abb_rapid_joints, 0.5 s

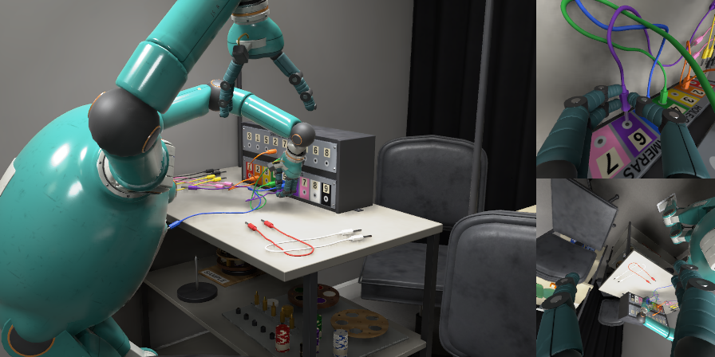R joints 108 128 -29 103 139 -115 -116, 280 -402 392, 25 25 -94, -83 55 -7, 126, tips 0 -75 146, 12 74 147, -12 74 147. L joints 125 59 -107 86 90 -98 -29, 559 316 45, -9 56 -82, -15 81 57, 6, tips 0 10 144, 12 -12 146, -12 -12 146. Torso joints 367. Base. Camera -17 -1315 490, 30 92 -23, 95 -31 0
T_ROB_R: MoveAbsJ [108.3,128.3,-29.2,102.8,139.0,-115.2,-116.1], vmax, fine, tool0;
T_ROB_R: g_MoveTo 126.1;
T_ROB_R: Set_thumb [0.0,-74.9,145.6];
T_ROB_R: Set_index [11.5,73.6,146.7];
T_ROB_R: Set_middle [-11.5,73.6,146.7];
T_ROB_L: MoveAbsJ [125.5,58.5,-106.6,86.2,89.6,-97.9,-29.2], vmax, fine, tool0;
T_ROB_L: g_MoveTo 5.6;
T_ROB_L: Set_thumb [0.0,10.5,144.4];
T_ROB_L: Set_index [11.5,-12.3,145.8];
T_ROB_L: Set_middle [-11.5,-12.2,146.1];
Set_torso [367.4];
Set_base [0.0,0.0,0.0];

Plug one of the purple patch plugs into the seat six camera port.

T_ROB_L: MoveAbsJ [125.0,57.5,-106.4,82.9,89.5,-97.9,-31.0], vmax, fine, tool0;
T_ROB_L: g_MoveTo 0.0;
T_ROB_L: Set_thumb [0.0,-18.0,126.6];
T_ROB_L: Set_index [11.5,9.9,134.3];
T_ROB_L: Set_middle [-11.5,12.2,134.3];
Set_base [0.1,0.0,0.0];
